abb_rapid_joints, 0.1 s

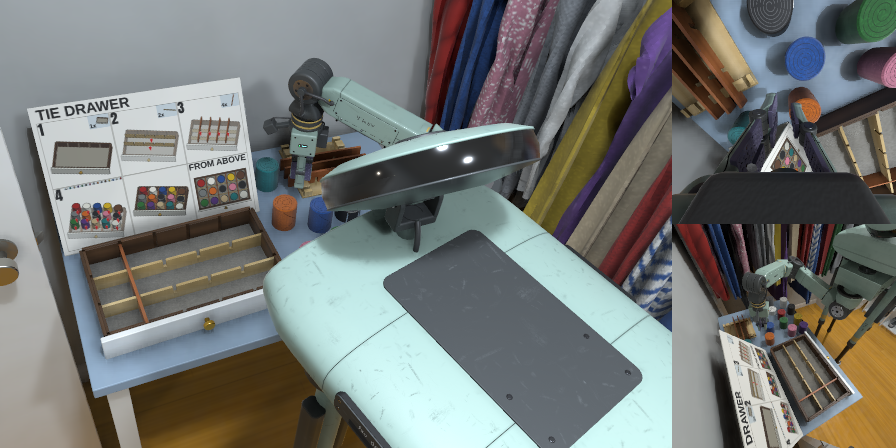R joints 85 104 -73 109 -70 101 -20, 618 -204 114, 0 0 -100, -74 67 0, 17. Torso joints 581. Base. Camera -184 469 1056, 49 -50 -72, -61 -78 12
MoveAbsJ [84.5,104.3,-72.6,108.6,-70.4,101.0,-19.7], vmax, fine, tool0;
g_MoveTo 17.0;
Set_torso [580.6];
Set_base [0.0,0.0,0.0];

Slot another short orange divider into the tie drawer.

MoveAbsJ [86.2,105.2,-75.5,101.6,-71.7,100.5,-38.2], vmax, fine, tool0;
